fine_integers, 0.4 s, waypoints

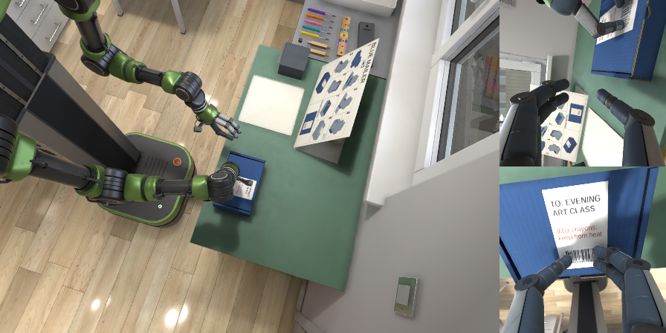R 535 -26 840, 2 0 -100, 0 -100 0, 30, tips 0 -24 146, 12 23 147, -12 23 147. L 495 133 913, 89 -27 -36, -39 -5 -92, 40, tips 0 29 145, 12 -28 147, -12 -28 147. Base. Camera 646 -285 1995, -5 28 -96, 96 29 3
53521,-2608,84013,-31395,-74,-241,3007,0,-2422,14567,1151,2312,14661,-1151,2278,14668,49522,13255,91334,-14442,16459,-12680,3956,0,2876,14542,1152,-2790,14653,-1152,-2790,14685,0,0,0

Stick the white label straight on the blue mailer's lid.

54299,-4322,86777,-30937,-282,-827,4883,0,-3337,14563,1151,3200,14658,-1151,3076,14668,49528,13257,91295,-14446,16460,-12677,3960,0,2885,14537,1151,-2782,14647,-1152,-2771,14676,0,-10,1
